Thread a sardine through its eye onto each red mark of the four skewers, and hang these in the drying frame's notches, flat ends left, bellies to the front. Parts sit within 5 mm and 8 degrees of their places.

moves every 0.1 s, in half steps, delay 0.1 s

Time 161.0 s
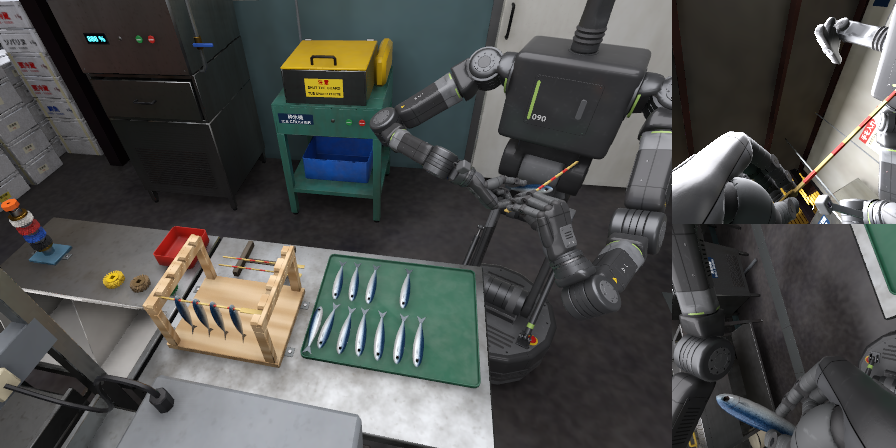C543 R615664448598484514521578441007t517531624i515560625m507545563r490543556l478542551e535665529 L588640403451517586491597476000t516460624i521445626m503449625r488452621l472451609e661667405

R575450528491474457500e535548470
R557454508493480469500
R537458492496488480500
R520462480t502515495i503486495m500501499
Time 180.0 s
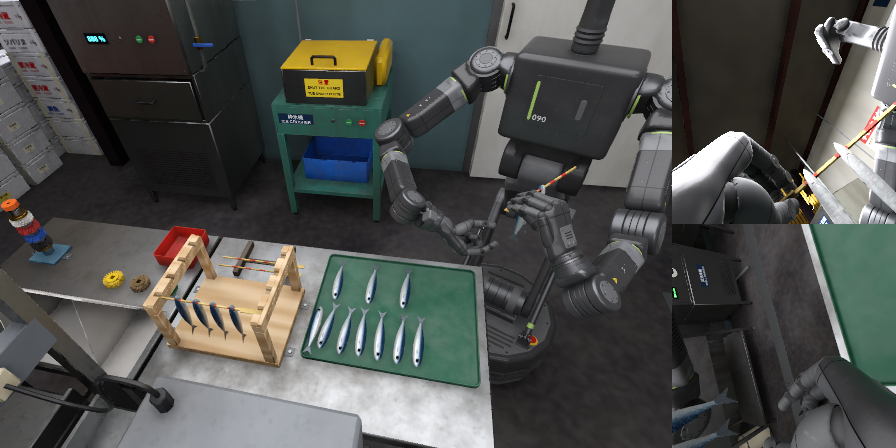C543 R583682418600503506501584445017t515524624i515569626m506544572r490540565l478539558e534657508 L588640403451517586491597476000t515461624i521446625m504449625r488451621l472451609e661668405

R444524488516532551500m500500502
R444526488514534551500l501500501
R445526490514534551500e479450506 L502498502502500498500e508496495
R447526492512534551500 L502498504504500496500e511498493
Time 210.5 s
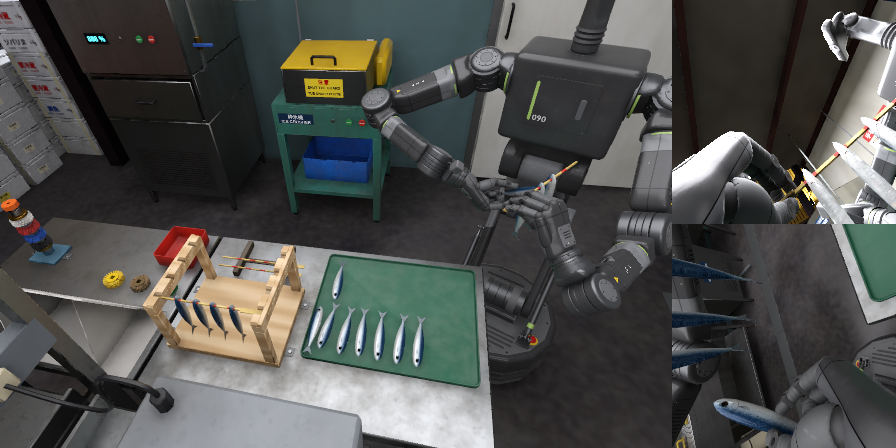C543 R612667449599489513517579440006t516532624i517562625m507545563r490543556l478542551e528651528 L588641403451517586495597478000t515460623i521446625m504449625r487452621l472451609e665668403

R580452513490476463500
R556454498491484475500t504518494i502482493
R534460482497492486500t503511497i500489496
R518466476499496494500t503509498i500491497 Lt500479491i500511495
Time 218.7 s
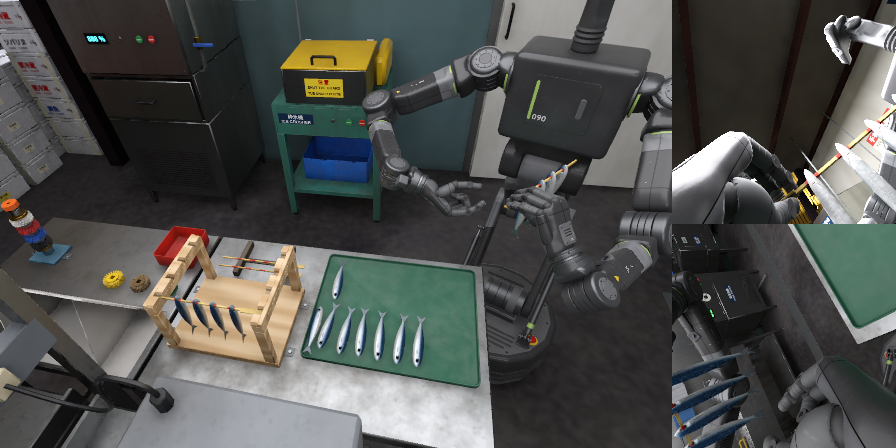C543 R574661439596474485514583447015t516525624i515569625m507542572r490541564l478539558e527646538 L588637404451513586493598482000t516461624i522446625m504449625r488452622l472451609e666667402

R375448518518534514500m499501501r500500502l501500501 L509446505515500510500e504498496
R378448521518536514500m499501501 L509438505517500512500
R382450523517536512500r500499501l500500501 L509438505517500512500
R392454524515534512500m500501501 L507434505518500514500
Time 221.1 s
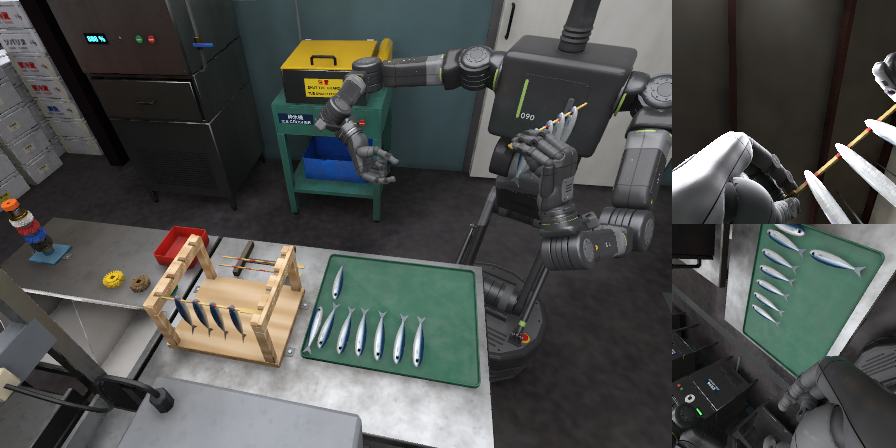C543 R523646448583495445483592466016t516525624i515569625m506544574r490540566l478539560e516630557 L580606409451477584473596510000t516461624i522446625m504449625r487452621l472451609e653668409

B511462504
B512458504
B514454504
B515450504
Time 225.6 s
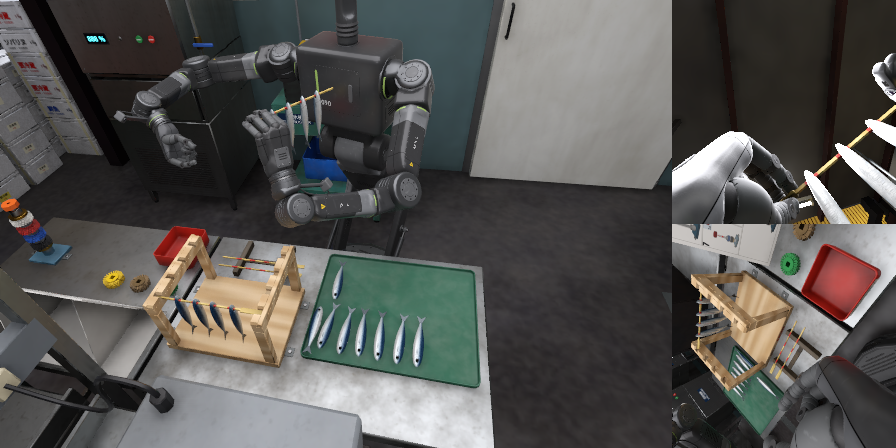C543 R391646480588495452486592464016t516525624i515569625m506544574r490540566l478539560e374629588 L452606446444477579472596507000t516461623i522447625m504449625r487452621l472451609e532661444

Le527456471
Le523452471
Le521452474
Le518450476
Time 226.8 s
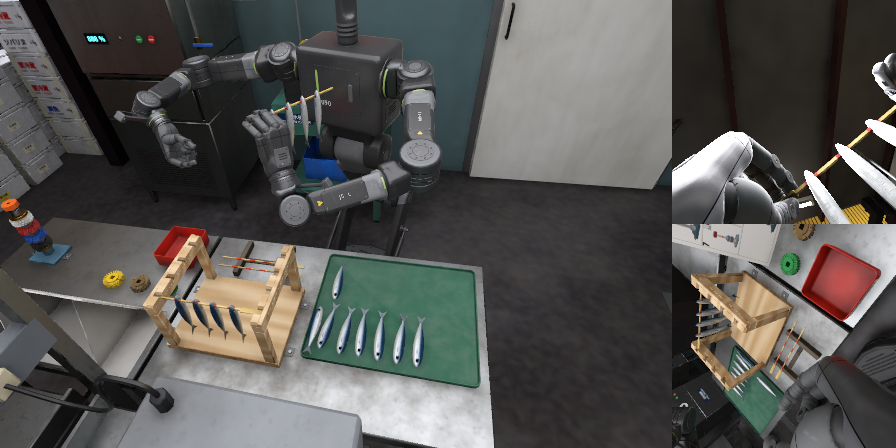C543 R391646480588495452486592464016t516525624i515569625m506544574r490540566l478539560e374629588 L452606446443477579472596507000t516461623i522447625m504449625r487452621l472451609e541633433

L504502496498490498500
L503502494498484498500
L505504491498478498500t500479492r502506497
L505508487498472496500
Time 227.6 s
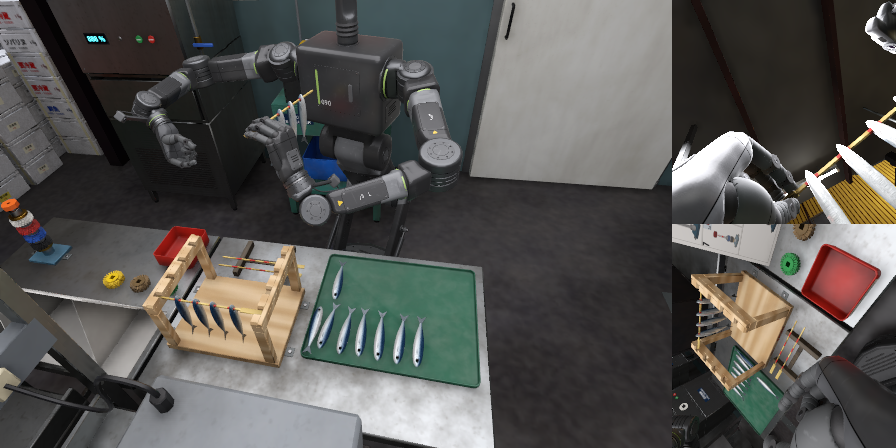C543 R391646480588495452486592464016t516525624i515569625m506544574r490540566l478539560e374629588 L450610440419483556476597495000t516461624i522447625m504449625r488452621l472451609e554634432

L500514480497460494500
L500514480497460494500
L502516478499460492500
L500518478499458492500
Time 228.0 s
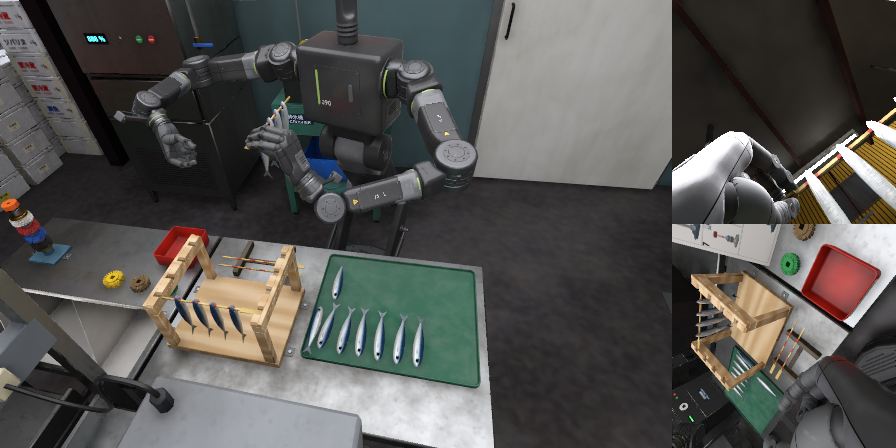C543 R391646480588495452486592464016t516525624i515569625m506544574r490540566l478539560e374629588 L449613435406488531484598487000t516461624i522447625m504449625r488451621l472451609e562637434

L500518478499458494500
L500518480499460494500e527520511
L500520478501460492500e525522511
L500520478501460492500e522530514
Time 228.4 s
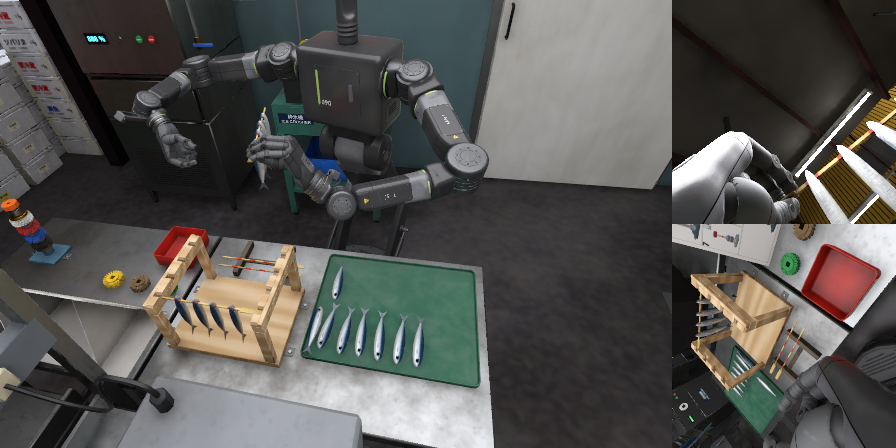C543 R391646480588495452486592464016t516525624i515569625m506544574r490540566l478539560e374629588 L448618429400493503493598483000t516461624i522447625m504449625r488451621l472451609e569641436

L500522478501460494500e516540516
L500522478501460494500r501504498e506544517
L499526476503458494500e504552522
L499528476503458494500
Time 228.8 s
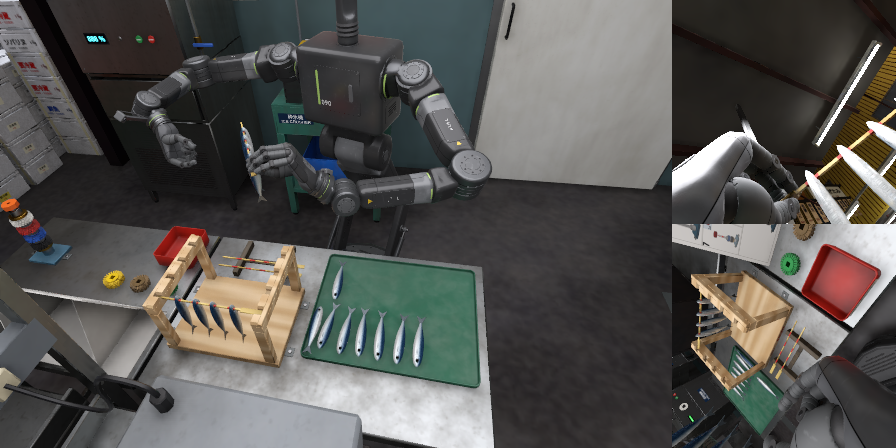C543 R391646480588495452486592464016t516525624i515569625m506544574r490540566l478539560e374629588 L447623423403499476503599484000t516461624i522447625m504449625r488451621l472451609e571650440

L499530476503458494500
L499532476503460494500
L499534474503460494500e480552522
L499538474504458496500e476544519
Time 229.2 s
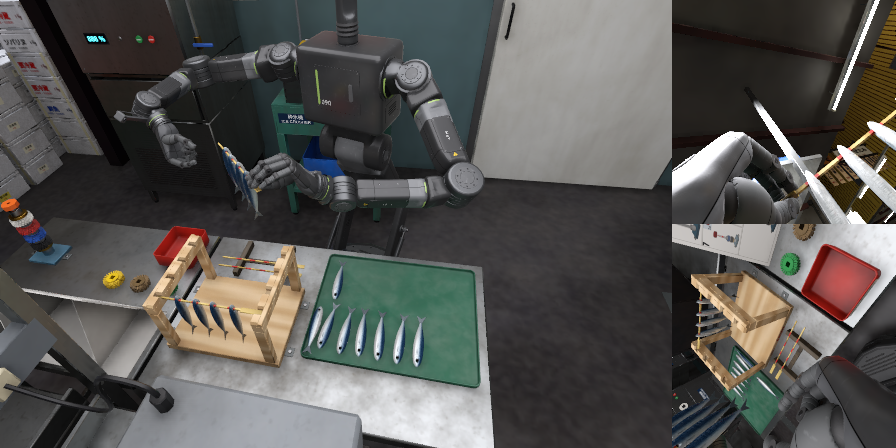C543 R391646480588495452486592464016t516525624i515569625m506544574r490540566l478539560e374630588 L447630417413504450511599488000t516461624i522447625m504449625r488451621l472451609e569661445

L499542474506458495500t501478490
L499548474506458495500
L499550472505458493500
L499552474506458495500
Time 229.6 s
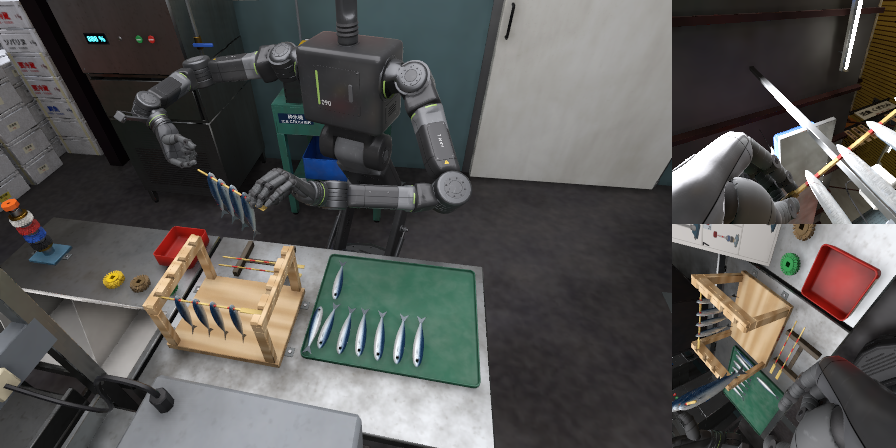C543 R391646480588495452486592464016t516525624i515569625m506544574r490540566l478539560e374630588 L447640411431509428517598496000t516461624i522447625m504449625r488451621l472451609e563669448

L497554476508458495500
L495558476508458497500
L493560477508460497500
L493562477506460497500
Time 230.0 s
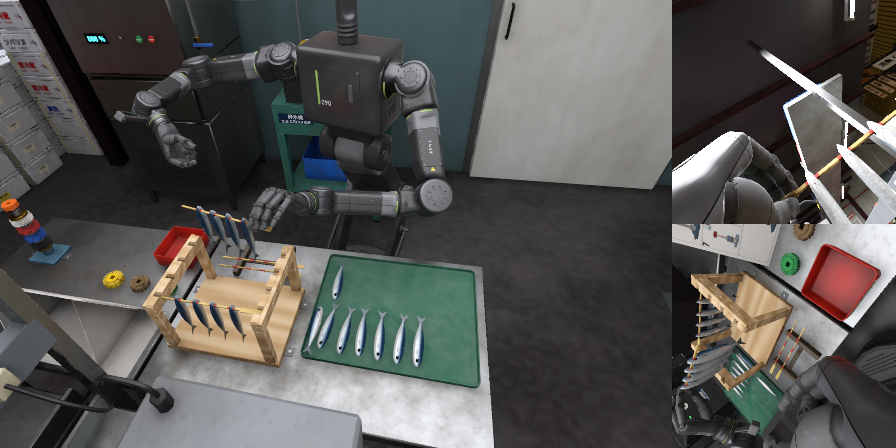C543 R391646480588495452486592464016t516525624i515569625m506544574r490540566l478539560e374630588 L446652405454515413520598506000t516461624i522447625m504449625r488451621l472451609e552677454

L493562477506462499500
L491558477506466499500e436520525
L491552475506472499500e442510518
L493544475504476500500
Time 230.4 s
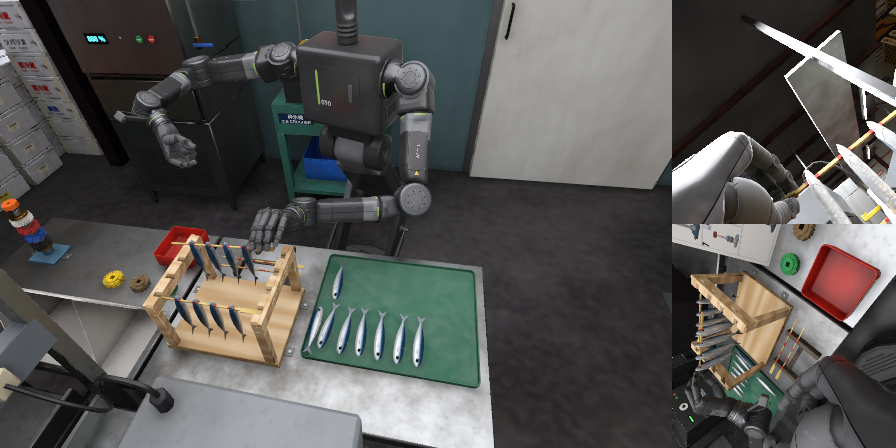C543 R391646480588495452486592464016t516525624i515569625m506544574r490540566l478539560e374630588 L445664400476519405519597514000t516461624i522447625m504449625r488451621l472451609e540681459

L493536477504482500500
L496528478504488500500e468494499
L498518480e479488492
L498510484500498502500
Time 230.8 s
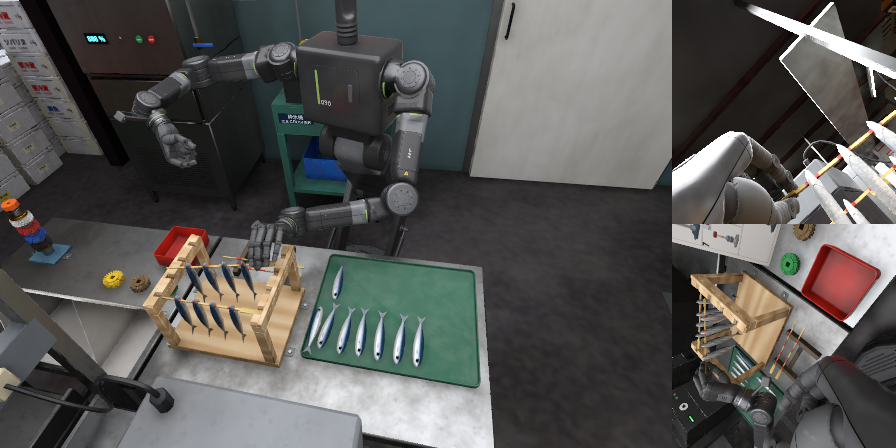C543 R391646480588495452486592464016t516525624i515569625m506544574r490540566l478539560e374630588 L443671395485521403518597518000t516461624i522447625m504449625r488451621l472451609e534681460

L501504490
L502502496
L502500498
hold
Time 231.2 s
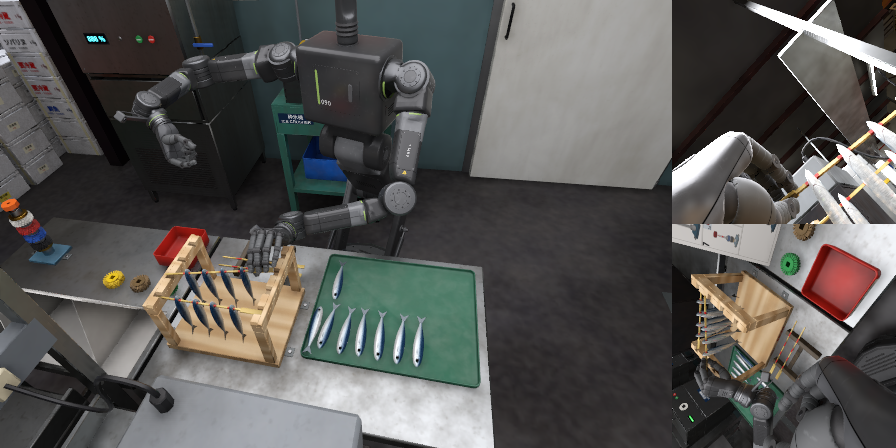C543 R391646480588495452486592464016t516525624i515569625m506544574r490540566l478539560e374629588 L443672393485521403518597518000t516461624i522447625m504449625r488451621l472451609e533680460

Li498511495m500507496r500503498
hold
hold
Lt502479491m501506497
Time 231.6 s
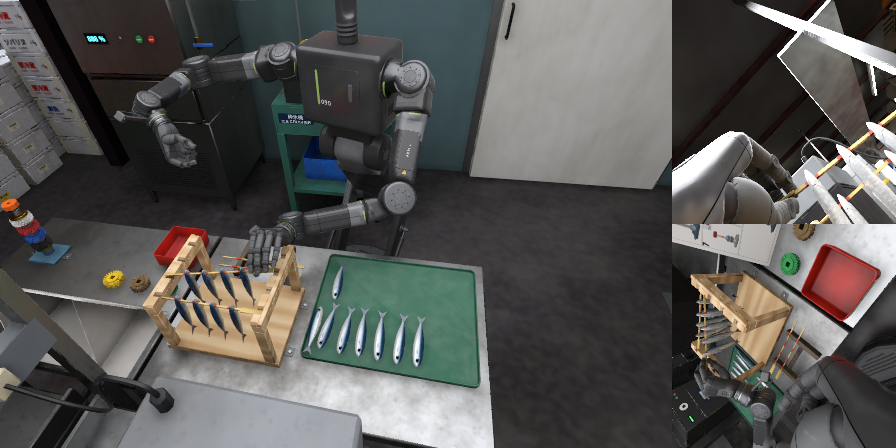C543 R391646480588495452486592464016t516525624i515569625m506544574r490540566l478539560e374629588 L443672393485521403518597518000t516460624i521447625m503449625r487451621l472451609e533680460

hold
L504498504500500502500
L507502507500500504500
L509504507
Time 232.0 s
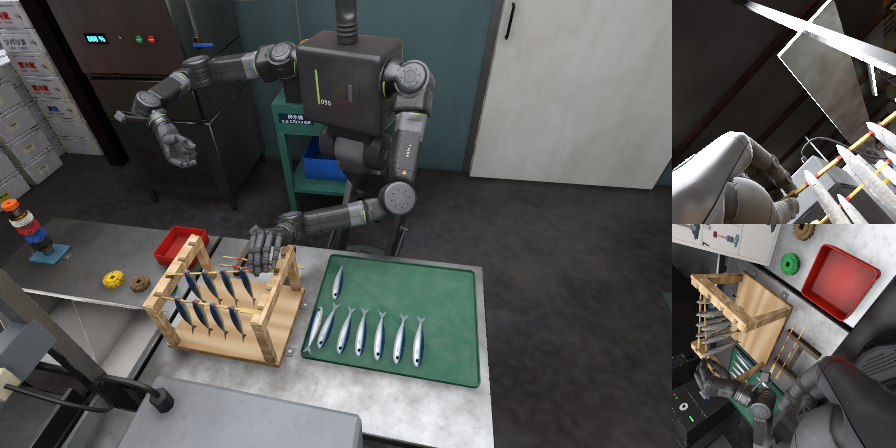C543 R391646480588495452486592464016t516525624i515569625m506544574r490540566l478539560e374629588 L443672394485521403517597518000t516460624i521447625m504449625r487451621l472451609e533680460

L507502505502500500500
L504502502502500496500
L502506500501500494500
L502508500501500494500
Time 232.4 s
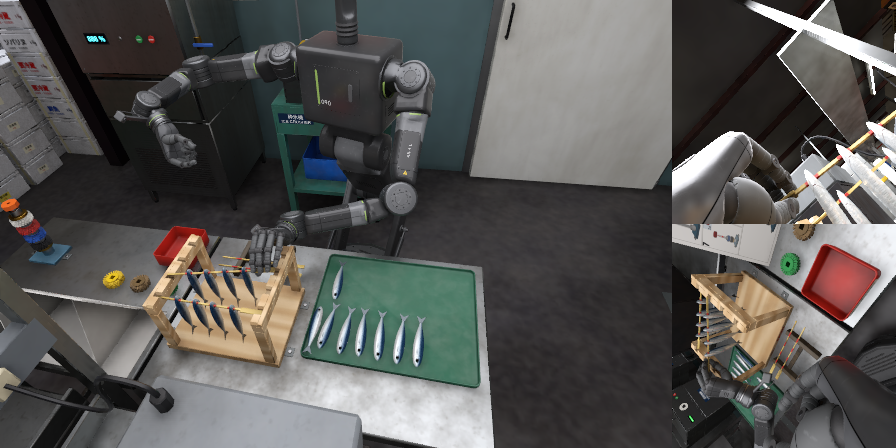C543 R391646480588495452486592464016t516525624i515569625m506544574r490540566l478539560e374629588 L444674394485522404519596519000t516460624i521447625m504449625r487451621l472451609e534681461

L502504502
L502500502502500498500
hold
hold
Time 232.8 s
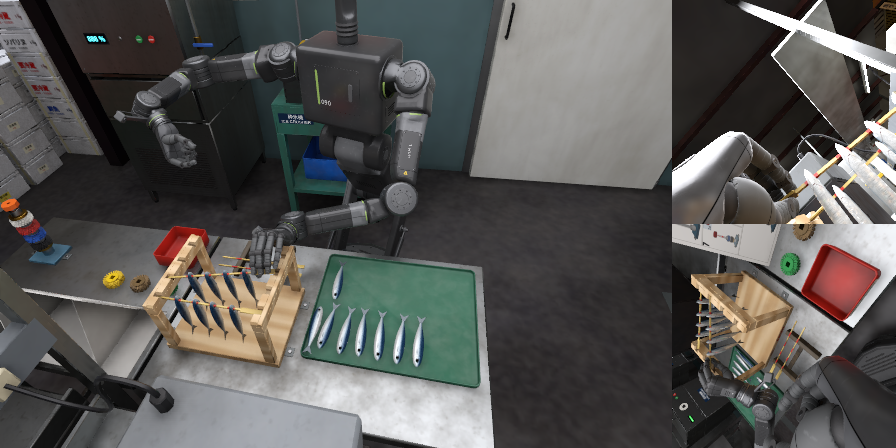C543 R391646480588495452486592464016t516525624i515569625m506544574r490540566l478539560e374629588 L443675394486523404522596520000t516460624i521446625m504449625r488451620l472451609e534681461

hold
L502498498500498502500t501483493i500509496m501505497r501502500
L501498494500494502500t500487495i500507497m501504498r501501500
L498498486502490500500t500489496i500506498
L496498480502488500500t499491497i499505498
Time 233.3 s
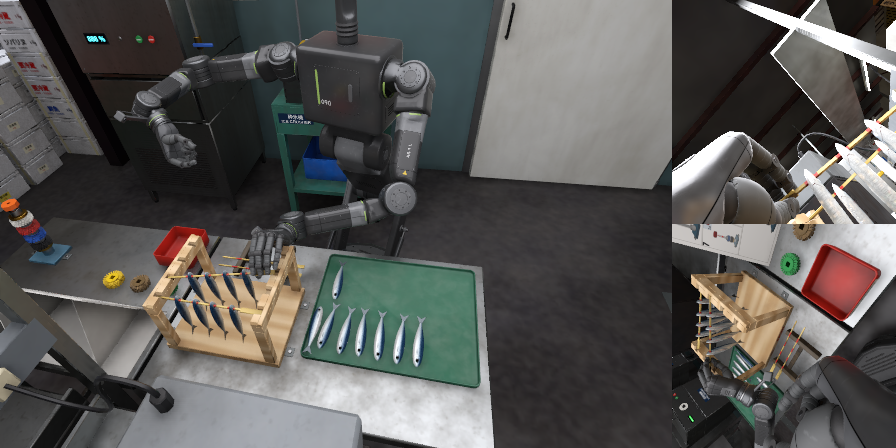C543 R391646480588495452486592464016t516525624i515569625m506544574r490540566l478539560e374629588 L443675393488524404521596521000t516461624i522446625m504448625r488450621l472451609e532681461

L495498476502484502500t499492497m500504498
L497498474502482502500i499504499
L497496472502482502500t500492497i500503499
L497498474502484502500t500492498i500502500m500503499
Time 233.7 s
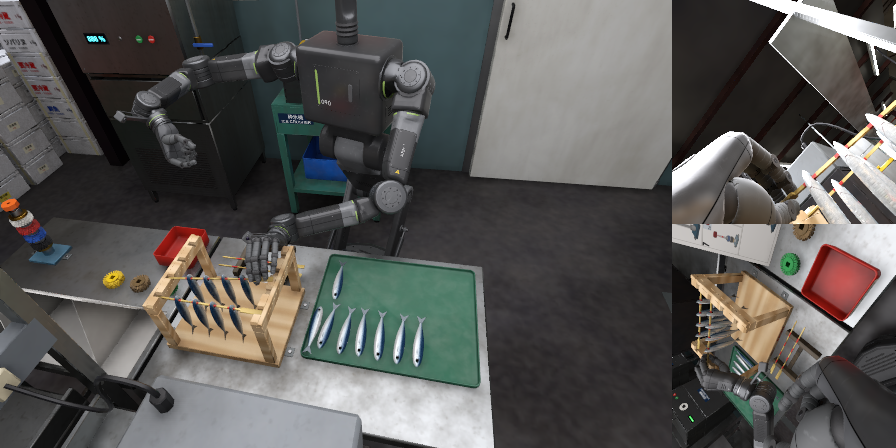C543 R391646480588495452486592464016t516525624i515569625m506544574r490540566l478539560e374629588 L442675388499525403518595524000t515462624i521447625m504448625r488450621l472451609e523678462

L498502478502488504500
L498506486503490506500r500501499
L501510492503494508500
L502510498503498508500t501492497
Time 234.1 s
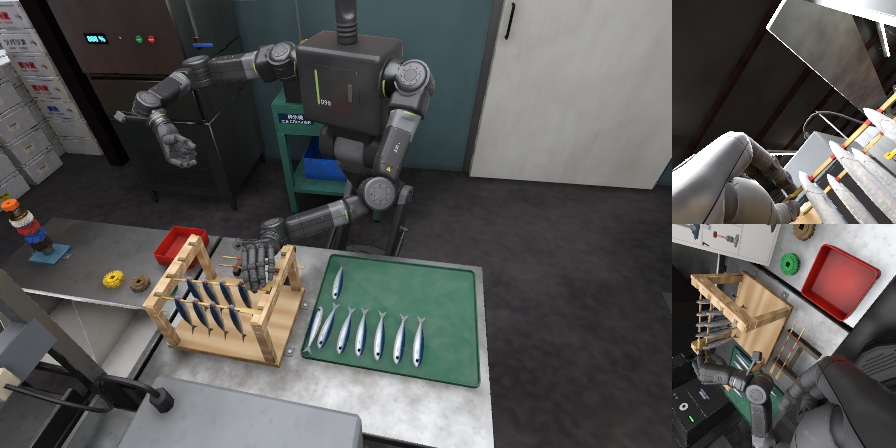C543 R391646480588495452486592464016t516525624i515569625m506544574r490540566l478539560e374629588 L442676384506527404513595527000t515463624i521447626m504448625r488450621l472451609e517676463

L504508500501500506500i500501499
L504504502500500504500
hold
hold
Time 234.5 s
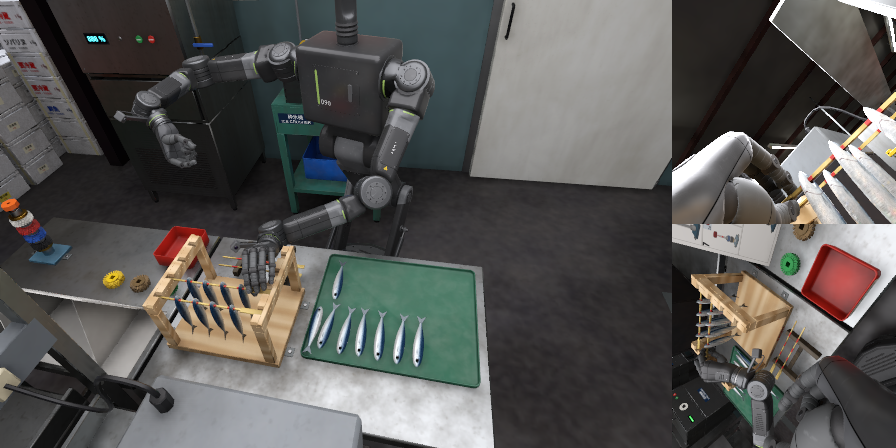C543 R391646480588495452486592464016t516525624i515569625m506544574r490540566l478539560e374629588 L442678384505527404510596528000t515462624i521446625m504448626r488449621l472450609e516676464

Lt500496499i500501500m500502499r500501500
Lt500501500i500501500m500501500r500501500
Li500499500m500499500r500499500l500499500
Lt500501500i500498500m500498500r500498500l499498500
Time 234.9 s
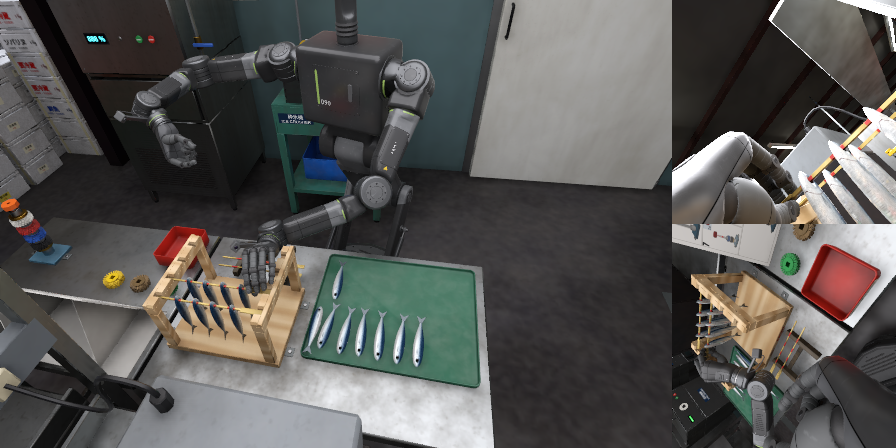C543 R391646480588495452486592464016t516525624i515569625m506544574r490540566l478539560e374629588 L442678384505528404510595528002t515464624i521446625m503448626r488449622l472450609e516676464

Lt500501500i500497500m500497500r500497499l499498500
Lt500502500i500496500m500496500r500497500l500497500
Lt500508500i500491500m500489500r500488500l501485500
Lt500507500r500491500
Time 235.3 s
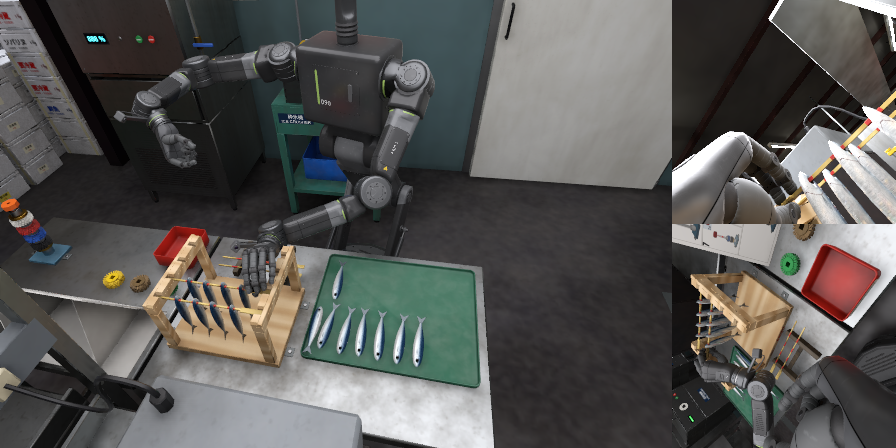C543 R391646480588495452486592464016t516525624i515569625m506544574r490540566l478539560e374629588 L442678384505528404510595528007t515466624i521443625m503444626r488445621l471447610e516676464

Lt500504500r500492500l501490500
Ll501496499
hold
Ll500499500
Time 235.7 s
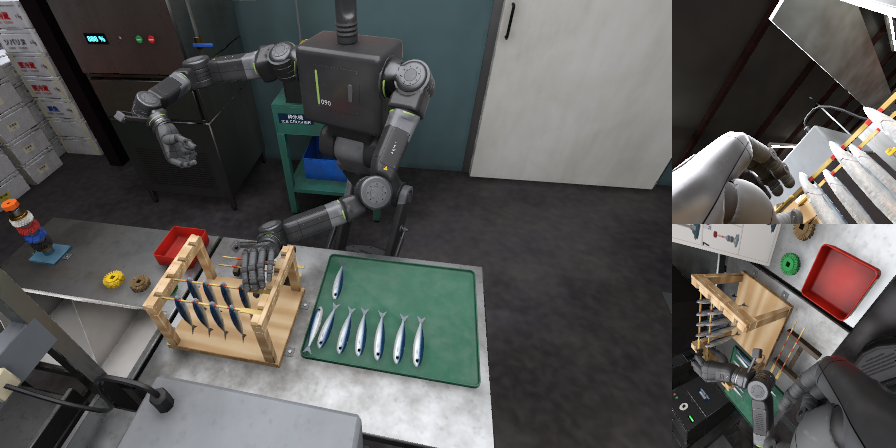C543 R391646480588495452486592464016t516525624i515569625m506544574r490540566l478539560e374629588 L442678384505528404510595528021t515471624i521436625m503435626r488436621l473433609e516676464

L502498504t500502500i500498500m501498500r500497500l500498500
L503498508
L502496520
L501490532e508510503
L497486549502502500500e513514507
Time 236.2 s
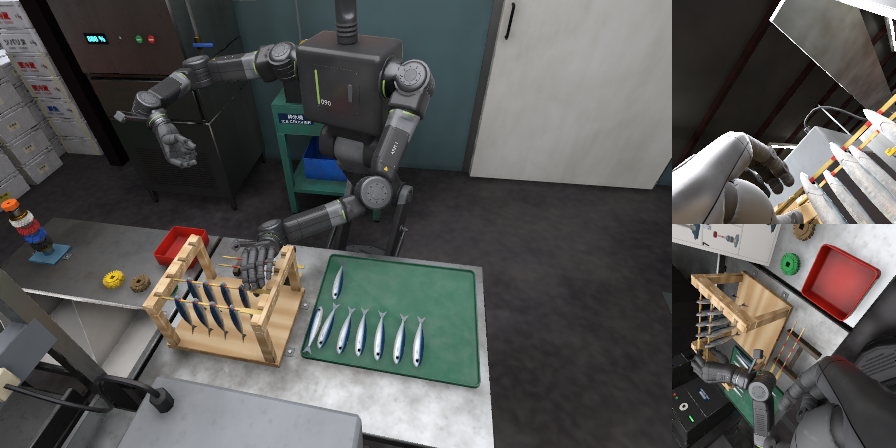C543 R391646480588495452486592464016t516525624i515569625m506544574r490540566l478539560e374629588 L441678387505528404510595528024t515473624i521434625m504433626r488433621l473431609e517677464

L493486565504504500500e514520515
L489494582506508499500e515526525
L484508594512512497500e516532533
L489526600515516494500e524536536
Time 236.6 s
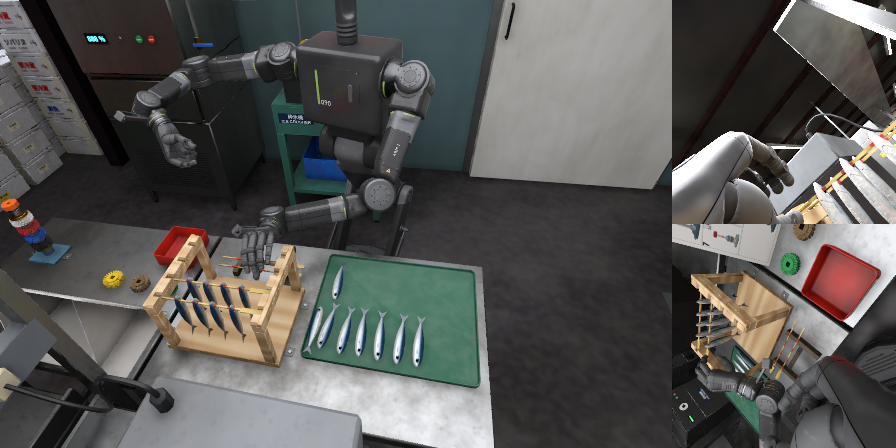C543 R391646480588495452486592464016t516525624i515569625m506544574r490540566l478539560e374629588 L439676400501531405512594531024t515473624i521434625m504433626r488433621l473431609e521683469

L497544603519518494500e535540541
L515560601522520496500e549544541
L530570595524520495500e563542541
L548576587524520495500e577538538
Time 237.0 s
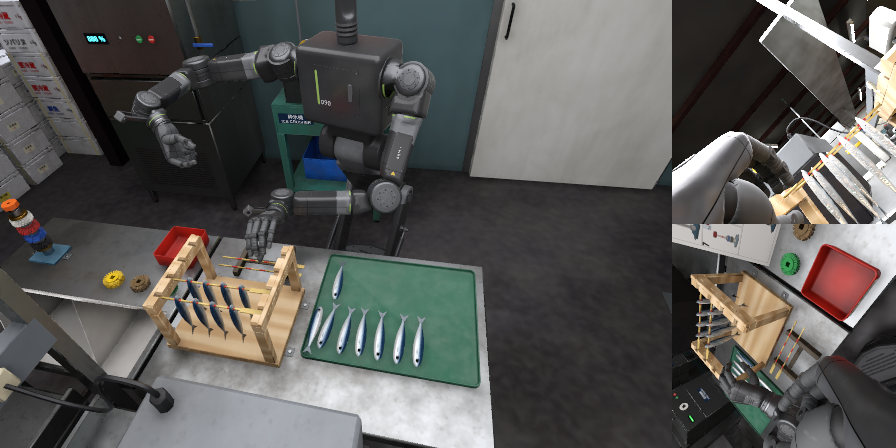C543 R391646480588495452486592464016t516525624i515569625m506544574r490540566l478539560e374630588 L439687421491544411520589542024t515473624i521434625m504433626r488433621l473431609e531691476

L559576584526518495500e584532535
L562570574524516495500
L557562564522514496500
L546546549516512496500
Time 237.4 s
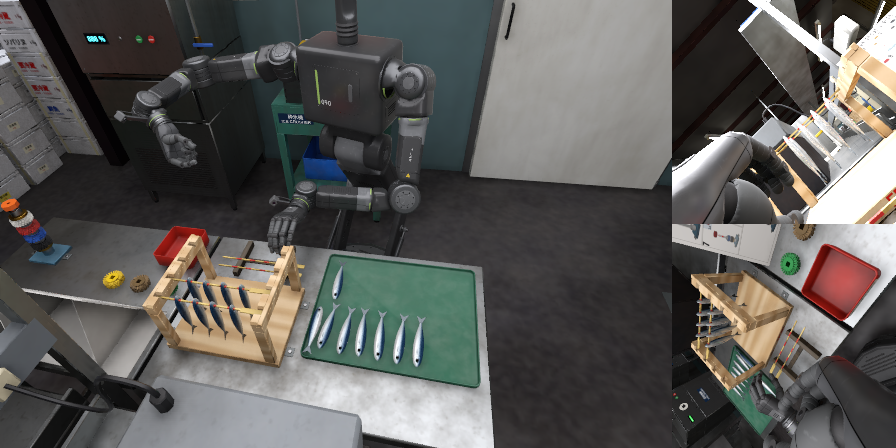C543 R391646480588495452486592464016t516525624i515569625m506544574r490540566l478539560e374630588 L450702437483558421529580553025t515473624i521434625m504433626r488433621l473431609e547696483

L532530533512508497500
L518516516
L509506505
hold
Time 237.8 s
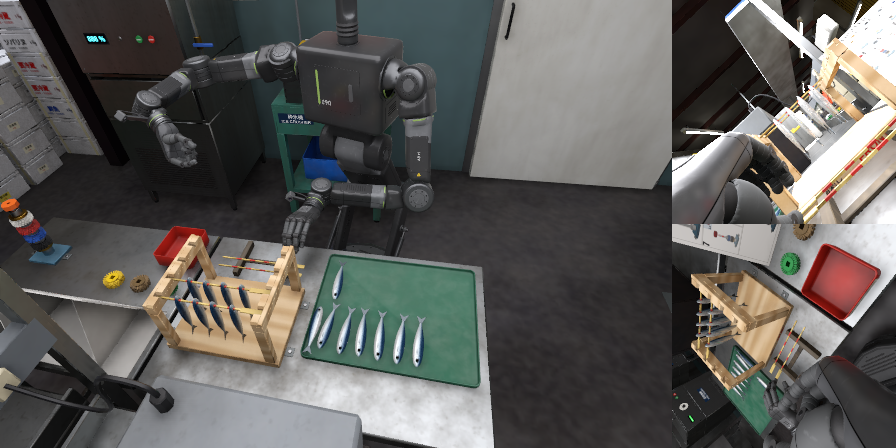C543 R391646480588495452486592464016t516525624i515569625m506544574r490540566l478539560e374630588 L455708443480564426533576556025t515473624i521434625m504433626r488433621l473431609e553697485

hold
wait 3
L500500498
hold
hold
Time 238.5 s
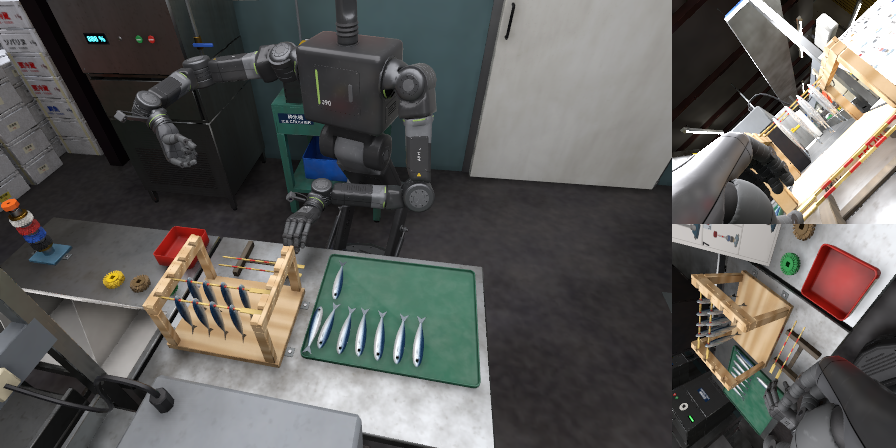C543 R391646480588495452486592464016t516525624i515569625m506544574r490540566l478539560e374630588 L455708443480564426533576556025t515473624i521434625m504433626r488433621l473431609e553697485

hold
L501504494
L499510490
L498518480
L495524474502502500500
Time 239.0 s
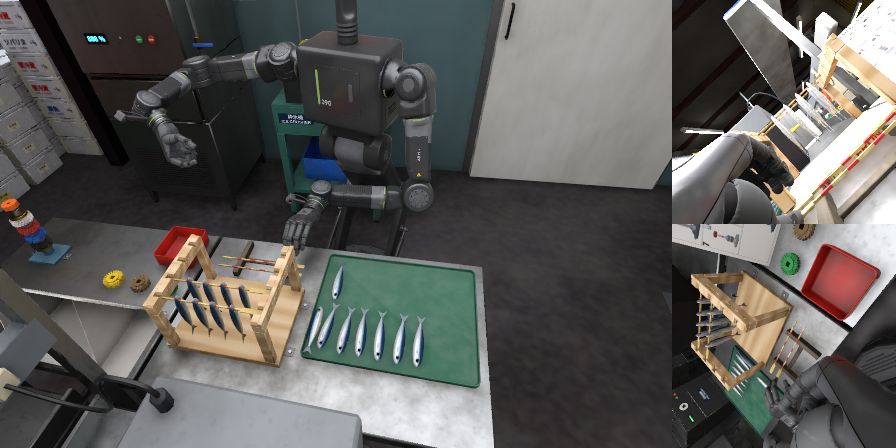C543 R391646480588495452486592464016t516525624i515569625m506544574r490540566l478539560e374630588 L455710441480564426533576556025t515473624i521434625m504433626r488433621l473431609e552697484

L495526470
L495524472
L496518480
L499510488
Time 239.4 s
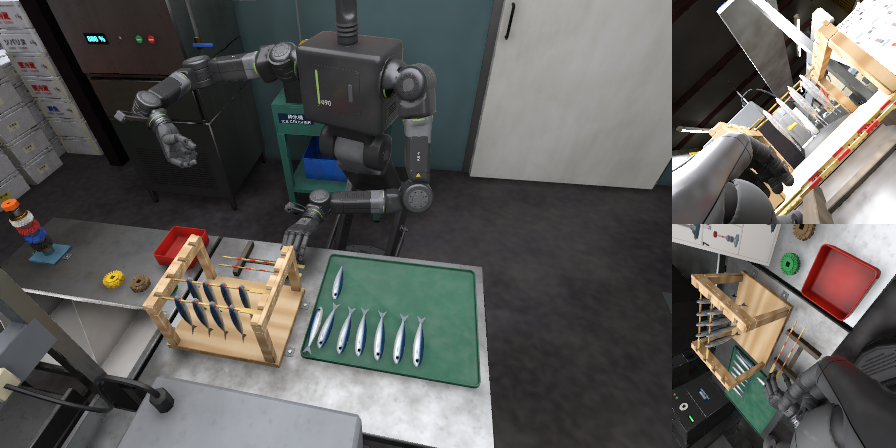C543 R391646480588495452486592464016t516525624i515569625m506544574r490540566l478539560e374630588 L453715436480565426534575557025t515473624i521434625m504433626r488433621l473431609e551696482

hold
L502500498
Lt500496500i500502500m500504500r500502500l500502500
Lt500494500i500504500m500506500r500505500l500505500
Li500504500
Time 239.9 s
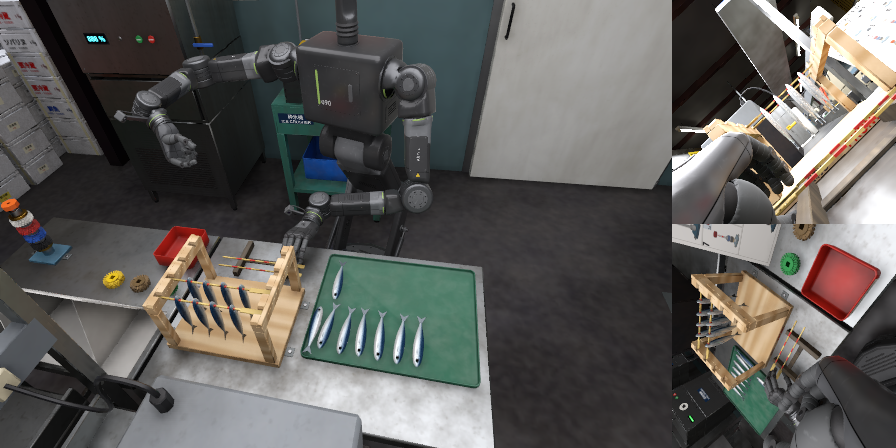C543 R391646480588495452486592464016t516525624i515569625m506544574r490540566l478539560e374630588 L453716435480565426534575557022t515472624i521435625m504435626r488434621l473432609e551696482

Lt500495500i500505500m500506500r500505500l500504500
Lt500495500i500505500m500506500r500505500l500504500
Li500505500m500506500r500505500l500504500
Lt500495500i500505500m500506499r500505500l500504500
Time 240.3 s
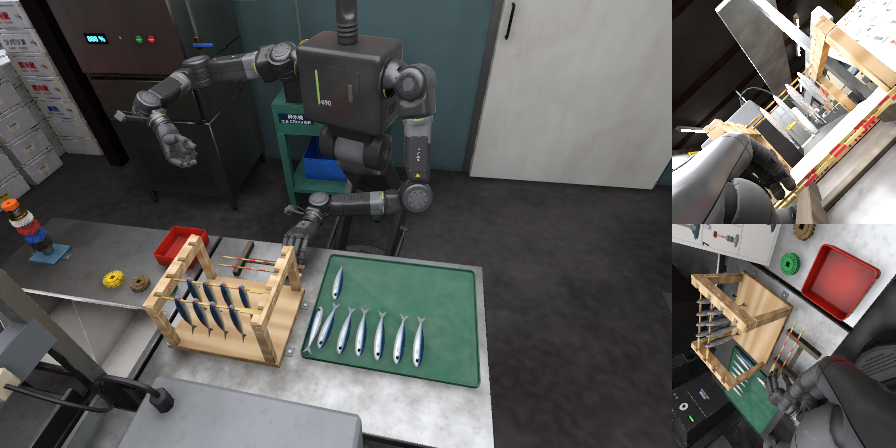C543 R391646480588495452486592464016t516525624i515569625m506544574r490540566l478539560e374630588 L453716435480565426534575557008t515465625i521441625m504443626r488440622l473438609e551696482

Lt500495500i500505500m500506499r500505500l500504500
Lt500495500i500505500r500505500l499504500
Lt500499500i500502500m499500500r500506500l500505500
Lt501490496i499505498m500502499r500506500l500507500
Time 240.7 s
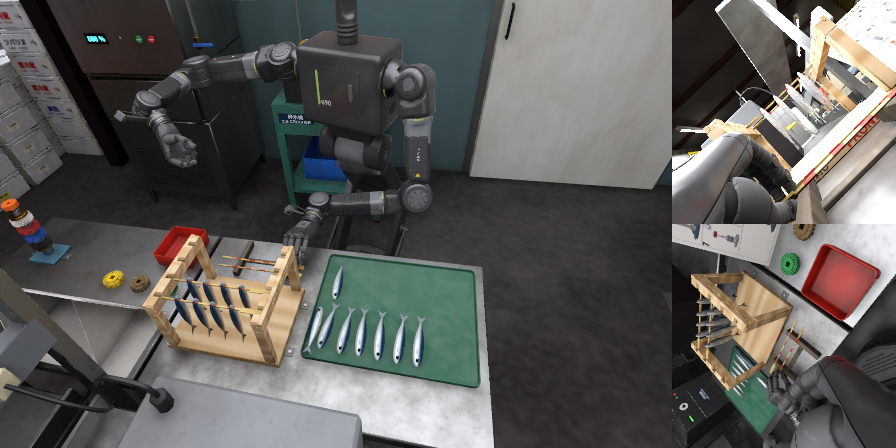C543 R391646480588495452486592464016t516525624i515569625m506544574r490540566l478539560e374630588 L453716435480565426534575557001t515462625i521445626m504448626r488446622l472443609e551696482

Lt502480491i499510495m500504497
L502498500t503474488i499513494m501507496r500502500
L502488502t503476489r501504498
L502476504t502477490i499514494m501507496r501505498
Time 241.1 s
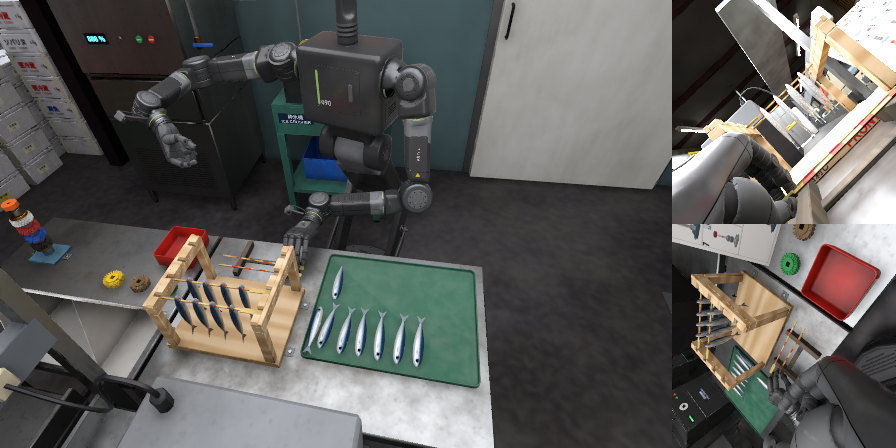C543 R391646480588495452486592464016t516525624i515569625m506544574r490540566l478539560e374630588 L453716435480565426534575557000t516459624i521445625m504447625r487450622l473449609e551696482

L505458506e503496492
L505448506m500507497r500503498e503494490
L502452504e501496492
L502466504e498498496
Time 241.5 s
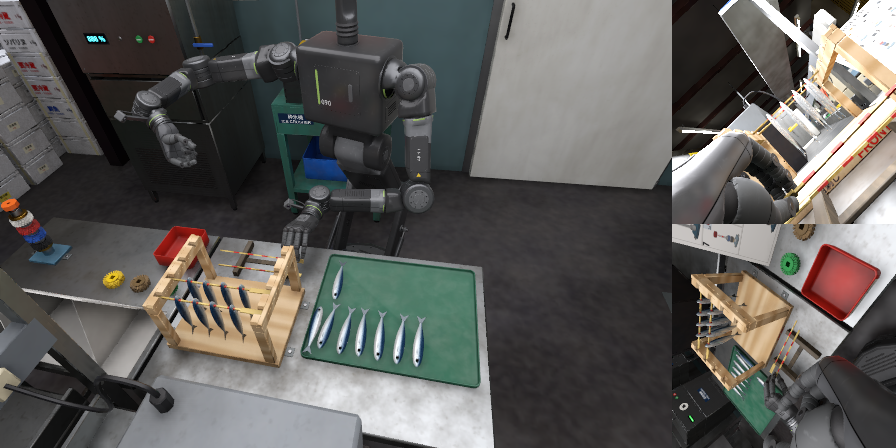C543 R391646480588495452486592464016t516525624i515569625m506544574r490540566l478539560e374629588 L454708437480565427534575557000t516459624i521445625m505448625r488451621l473449609e552695481

L502482502
hold
hold
L502498500498502504500
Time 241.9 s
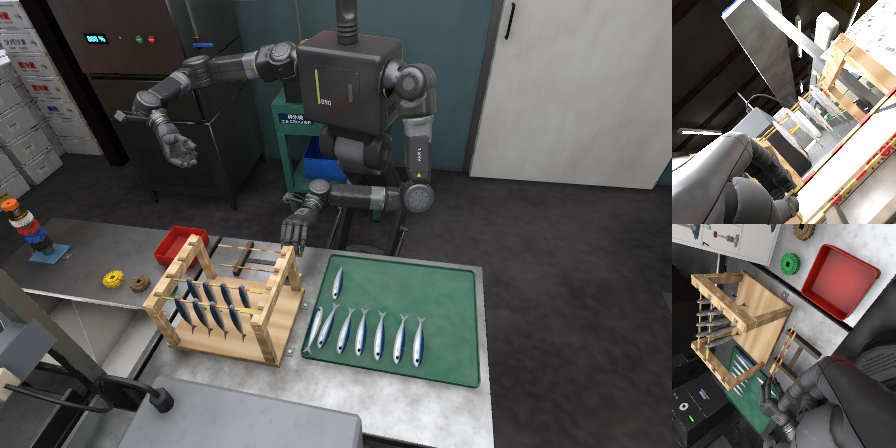C543 R391646480588495452486592464016t516525624i515569625m506544574r490540566l478539560e374629588 L454705437480565426534575557000t516459624i521445625m504448625r487451621l473449609e552695480

L500496502497508506500
L498492502493514509500
L498488502491522513500
L496482502488530519500
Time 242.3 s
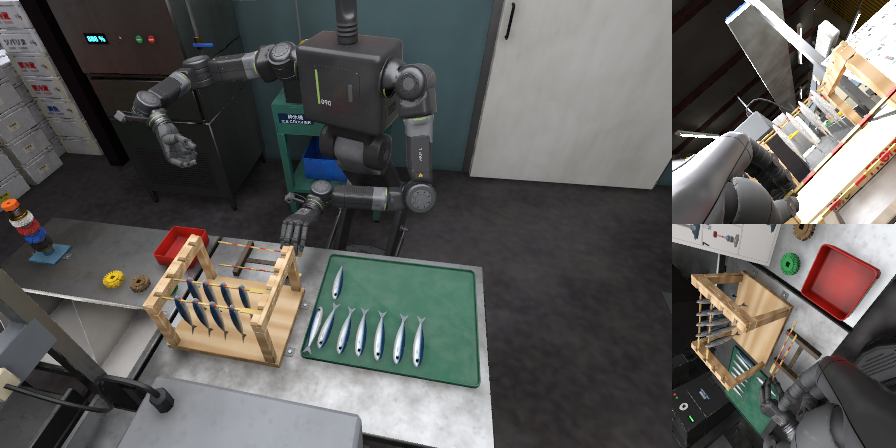C543 R391646480588495452486592464016t516525624i515569625m506544574r490540566l478539560e374629588 L453704437472561426534578552000t516459624i521445625m504448625r487451621l473449609e555694478

L496478502484538524500
L494474503485542526500
L494472501485544526500t500477490r501502499
L494468501487546526500
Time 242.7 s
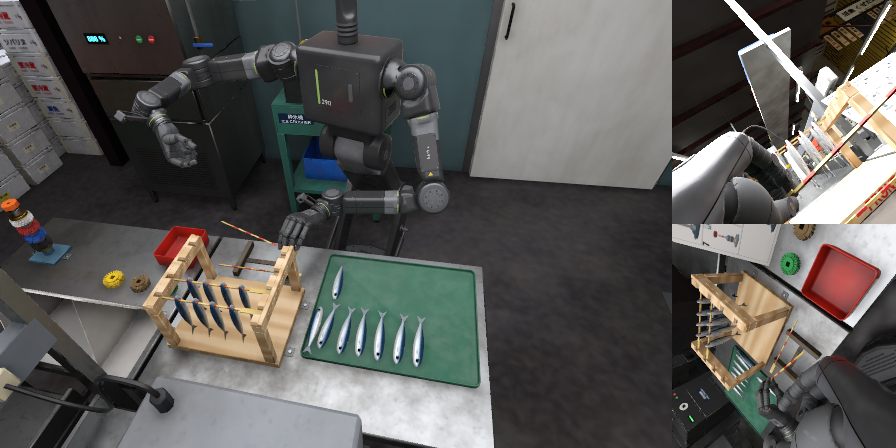C543 R391646480588495452486592464016t516525624i515569625m506544574r490540566l478539560e374629588 L450699438445548432532588536000t516459624i521445625m504448625r487451621l473449609e565689471

L496466498486548524500
L498462500488550523500e526450441
L500460498488550521500e517444438
L500456496490550519500e509440437
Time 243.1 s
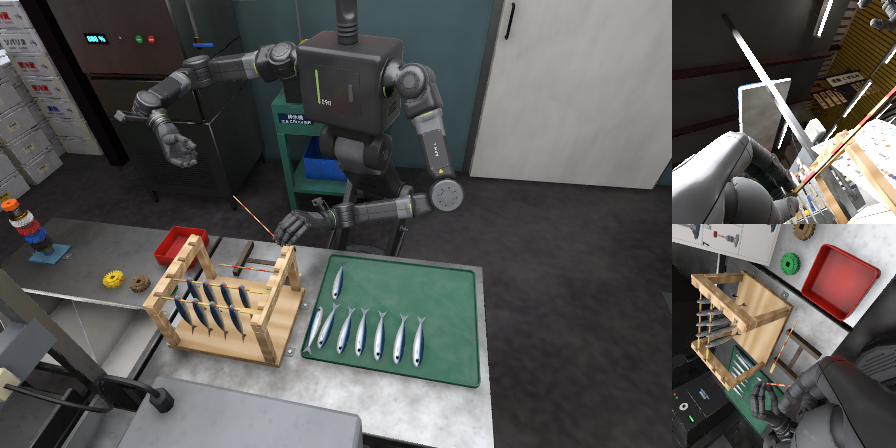C543 R391646480588495452486592464016t516525624i515569625m506544574r490540566l478539560e374630588 L448691439419531451526595518000t516459624i521445625m504448625r488451621l473449609e570680460

L500452496492550517500
L500448496492552517500
L500446498492552515500
L502444498491554513500
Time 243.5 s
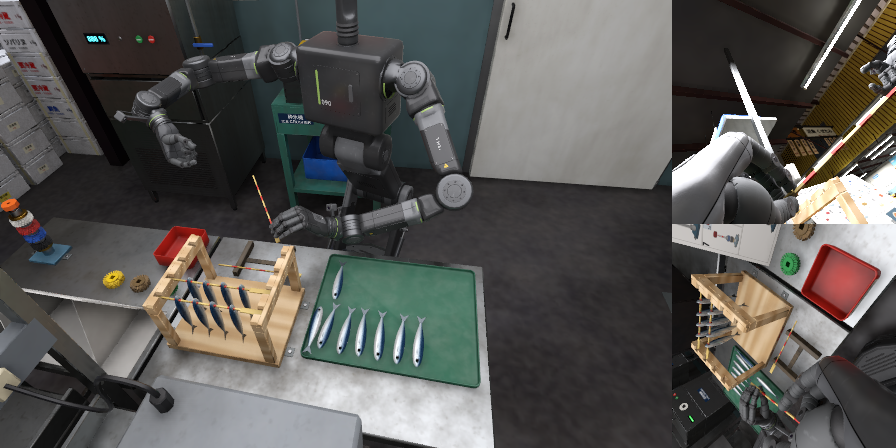C543 R391646480588495452486592464016t516525624i515569625m506544574r490540566l478539560e374630588 L447681439404518480518598504000t516459624i521445625m504448625r488451621l473449609e569667449

L504442498491554511500
L504438498493554509500
L504436498492554505500e459432456
L506434497492554503500
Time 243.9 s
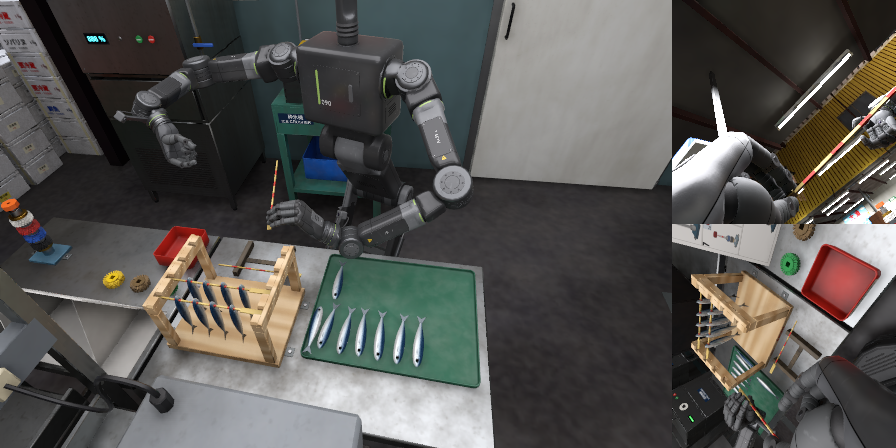C543 R391646480588495452486592464016t516525624i515569625m506544574r490540566l478539560e374630588 L447670440402511515510599493000t516459624i521445625m504448625r488451621l473449609e563655440

L506432499490554503500
L506430501490554503500
L506430501490554501500
L508428501492552499500
